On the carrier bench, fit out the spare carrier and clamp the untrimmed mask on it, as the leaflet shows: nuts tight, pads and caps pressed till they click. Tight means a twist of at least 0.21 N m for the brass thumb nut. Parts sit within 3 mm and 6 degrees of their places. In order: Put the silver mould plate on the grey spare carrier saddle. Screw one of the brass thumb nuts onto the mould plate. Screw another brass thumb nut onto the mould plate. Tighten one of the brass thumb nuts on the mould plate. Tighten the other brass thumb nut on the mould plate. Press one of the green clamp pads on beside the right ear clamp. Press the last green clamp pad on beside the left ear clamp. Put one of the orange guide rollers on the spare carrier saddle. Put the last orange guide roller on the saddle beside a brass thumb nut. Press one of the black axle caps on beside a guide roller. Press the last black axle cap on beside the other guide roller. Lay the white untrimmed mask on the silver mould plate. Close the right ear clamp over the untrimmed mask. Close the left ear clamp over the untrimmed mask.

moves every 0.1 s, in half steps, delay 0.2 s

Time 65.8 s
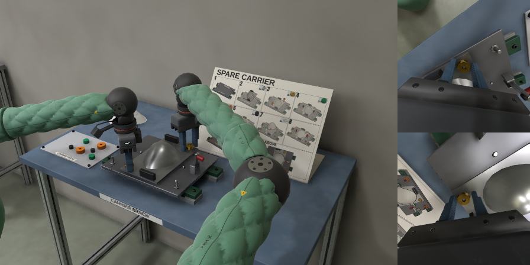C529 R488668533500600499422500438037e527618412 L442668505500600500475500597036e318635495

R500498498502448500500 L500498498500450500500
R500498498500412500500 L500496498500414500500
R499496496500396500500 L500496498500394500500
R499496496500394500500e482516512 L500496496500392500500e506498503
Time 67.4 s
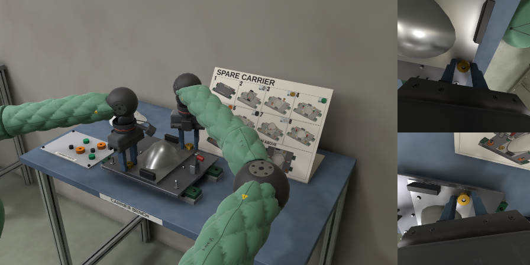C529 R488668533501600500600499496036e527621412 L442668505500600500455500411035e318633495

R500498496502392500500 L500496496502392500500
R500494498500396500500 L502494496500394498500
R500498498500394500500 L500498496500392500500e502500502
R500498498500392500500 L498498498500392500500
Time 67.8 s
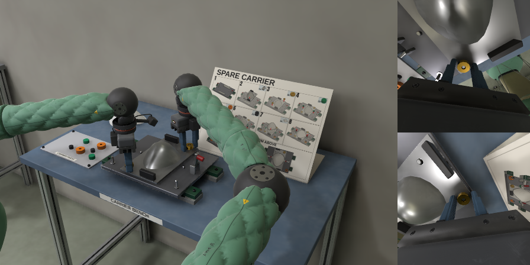C529 R488668533500600500576500565036e528623412 L442668505499600500528500404035e318632495

R502494496500394500500 L500496498502394500500
R499498496500406500500 L500498496502408500500
R500496496500442500500 L502494498500444500500
R500496496 L500496498500480500500
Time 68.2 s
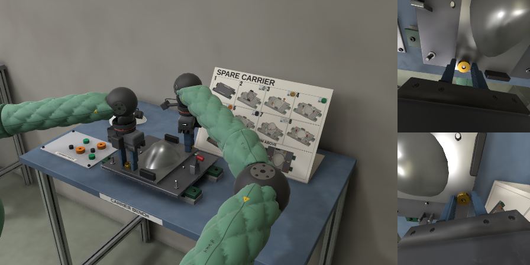C529 R488668533500600500501500600036e527623412 L442668505500600500591500458035e318632495

R500496496
R499496496500502500484 L500496496500500500485
hold
hold
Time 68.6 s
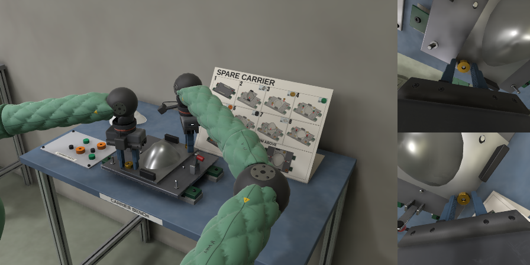C529 R488668533500600500484500599036e527623412 L442668505500600500596500474035e318632495

hold
R500496498500512500500 L500496496500514500500e506502503
R500496498500554500500e480512512 L500496496500552500500
R500496498500594500490 L500496496500590500490e510506503
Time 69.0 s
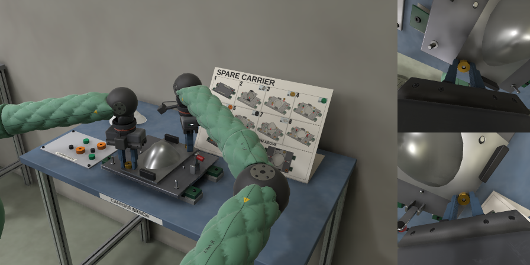C529 R488668533500600500485500599027e527622412 L442668505500600500596500473027e318632495

R500496498502612500500 L500496496500606500500
R500496496502618500500 L502496496500612500500
R500496496500618500500 L502496496500612500500e508508501
R500496496500618500500 L502496496500612500500
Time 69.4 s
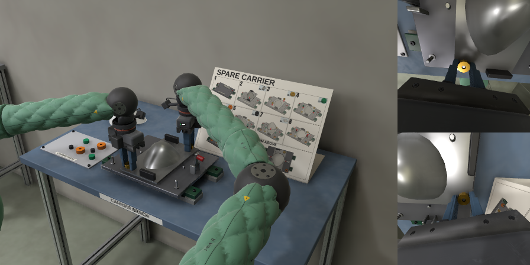C529 R488668533500600500547500588027e528622412 L442668505500600500563500423026e318632495

R500496498500616500500 L500496496500610500500
R500496498500618500500 L500496496500612500500
R500496496500618500500 L502496496500612500500e506506503
R500496496500616498500 L502498496500612500500
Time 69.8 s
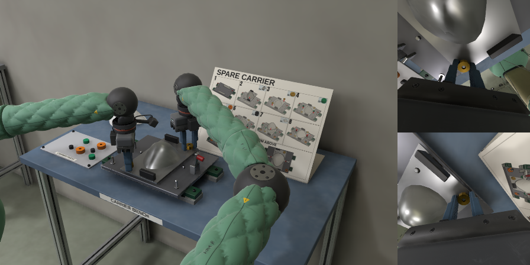C529 R488668533500600500597500524027e527622412 L442668505500600500490500401026e318633495

R500496496500616498500 L502498496500610500500
R500496498500616500500 L500498496500610500500
R500496498500616500500 L500498496500610500500e510510503
R500496496500602500500 L500498496500596500500
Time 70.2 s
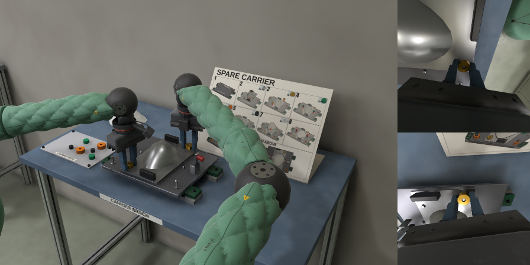C529 R488668533500600500589500454027e528621412 L442668505500600500429500430026e318633495

R500496496500564500500 L500498496500560500500
hold
hold
hold
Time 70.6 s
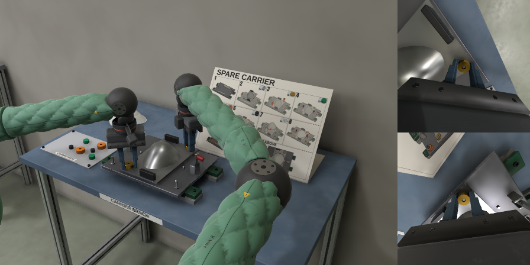C529 R488668533500600500541500409026e528620412 L442668505500600501401500485026e318634495

R500496496500514500500 L500496496500512500500
R500496496500526500500 L500496496500522500500
R500496498500534500500 L500496496500526500500
R500496496500532500500 L500496496500524500500
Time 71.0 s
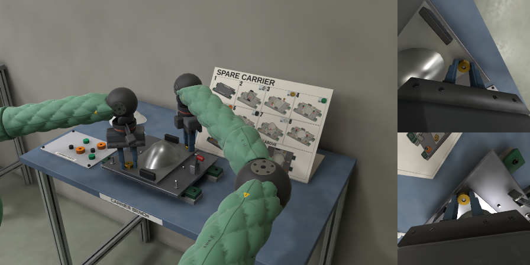C529 R488668533500600500534500406026e528619412 L442668505500600500400500492026e318635495

R500496496500522500500 L500496496500518500500
hold
hold
hold
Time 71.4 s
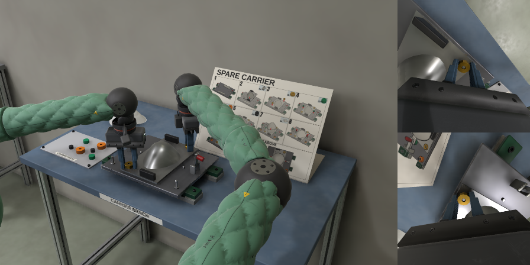C529 R488668533500600500518500402026e528619412 L442668505500600500400500504027e318635495

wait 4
R500496496500506500500
R500496496500512500500
R500496496500516500500
R500496496500514498500
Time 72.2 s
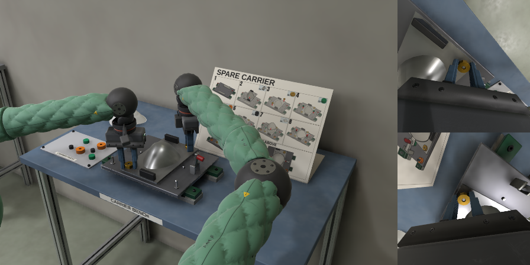C529 R488668533500600500517500401026e528619412 L442668505500600500400500505027e318635495

R500496496500510498500
R500496496500506500500
hold
hold
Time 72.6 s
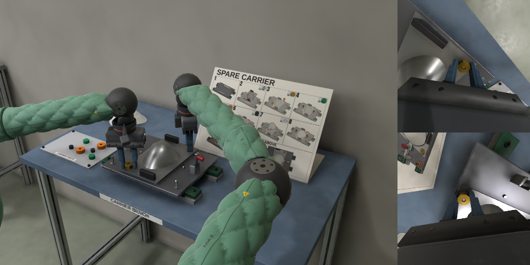C529 R488668533500600500509500400026e528619412 L442668505500600500400500505027e318635495

R500496496500506500500 L500496498500512500500
R500496496500510500500 L500496498500524500500
R500496496500512500500 L500496498500530500500
R500496496500512500500 L500496498500530500500
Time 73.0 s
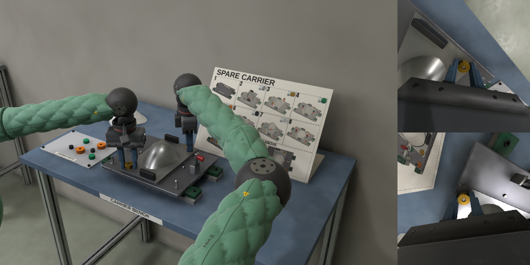C529 R488668533500600500507500400026e528619412 L442668505500600500400500509027e318635495

L500498496500520500500
hold
hold
R500496496500502500510 L500498496500502500510
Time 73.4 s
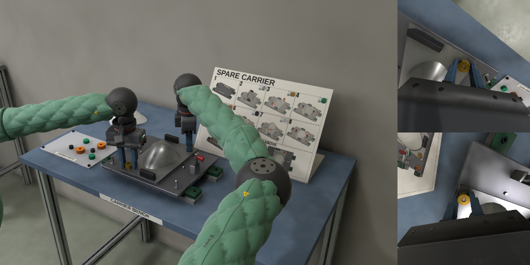C529 R488668533500600500502500400027e528619412 L442668505500600500403500524027e318635495

hold
hold
hold
hold
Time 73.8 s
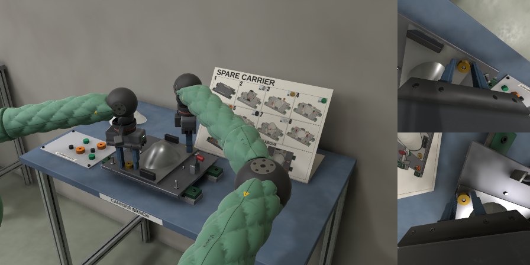C529 R488668533500600500501500400037e528619412 L442668505500600500403500525037e318635495

hold
hold
R502480496502496498500e480508512 L500478500500494500500e512508503
R503462494502488496500 L494460503500486500496
R505442489505480495500 L478450515500476500500
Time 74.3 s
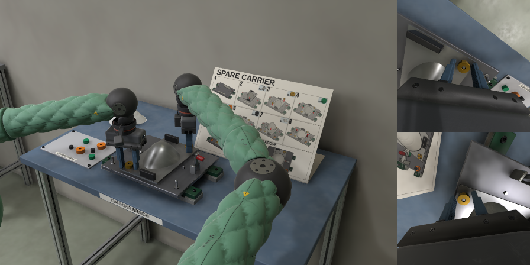C529 R488668533500600500501500400037e528619412 L442668505500600500403500525037e318635495

R508430481507474493500 L458454533500470500500
R514430465507468491500 L435478552500466500500
R520440452507466489500 L421502565500466500500
R528454435507464489500 L413514572500464502500
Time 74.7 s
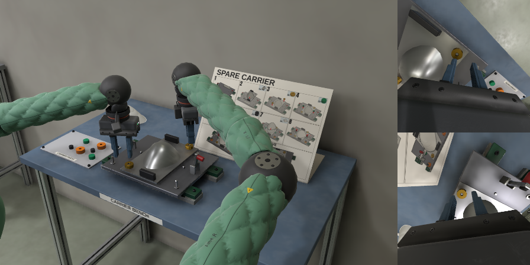C529 R489655529505600505520504402037e531612408 L434660512500600500400500505033e313634493

R534468422507464489500 L415514572502466502500e446510477
R539476410507464491500 L415514572502466500500e447508475
R538480404507464491500 L417514568502466500500e451506476
R536484404505466491500 L426526559500470500500
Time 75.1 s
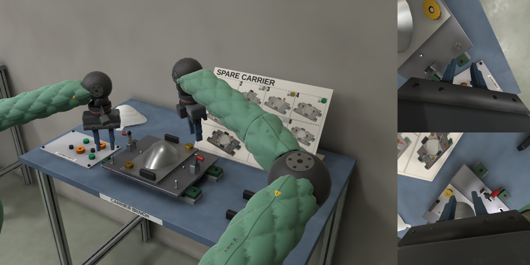C529 R495648517511599512542506409037e542607398 L418663525500600500401500483033e303635489

R538484404505466489500 L440534549500476500500
R538486404505466489500 L464540528500486500500
R540486402505464491500 L487534510
R540484402507464491500 L498520500
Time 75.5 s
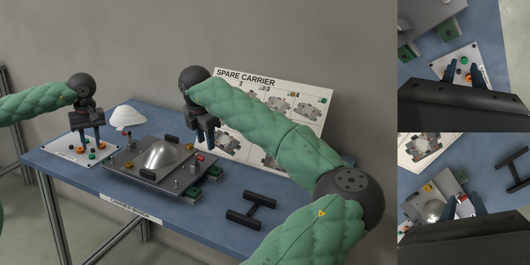C529 R503645498515597520563506423037e559605381 L404669537500600499407500464033e292637483

R538484404507466491500
R536484404505466491500
R536484406505466491500
R533486413505468491500
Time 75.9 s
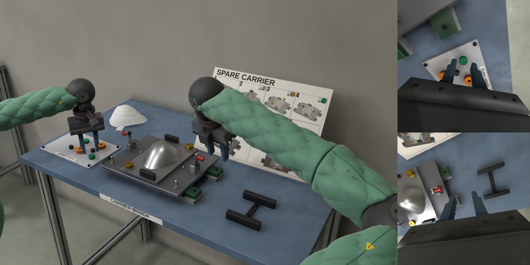C529 R510642478516594529581505441037e573605362 L403673538500600500407500463033e291638482

R528488423505472493500e536510422
R521492440503478494500
R513498463502486496500
R506500483
